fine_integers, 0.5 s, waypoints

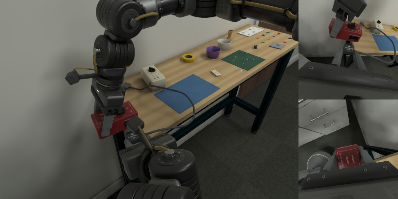R 589 -349 97, 27 20 -94, 59 -81 0, 62. L 481 -293 99, 46 -73 -51, -84 -53 0, 33. Camera 392 20 496, 12 -76 -63, -99 -12 -4
58944,-34920,9672,-28479,-9198,-4968,6183,48129,-29334,9889,20827,-11490,11924,3261

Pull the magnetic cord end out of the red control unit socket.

55428,-44294,7215,-26627,-12741,-4571,5211,48080,-29354,9924,20808,-11489,11936,2000
